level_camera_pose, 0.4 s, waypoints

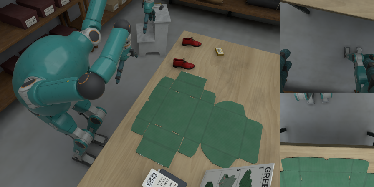R -77 694 768, 1 100 2, 37 -2 93, 126, tips 0 -101 126, 12 102 129, -12 102 129. L 42 662 1133, 0 100 0, -34 0 -94, 126, tips 0 75 145, 12 -74 147, -12 -74 147. Base. Camera 1674, -1 75 66, 100 1 0
R481673442501600502537498593126t500500500i500500500m500500500 L510665533500600500466500406126t500500500i500500500m500500500 B500500500

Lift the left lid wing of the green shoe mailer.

R513684425506600505559493581126t500499499
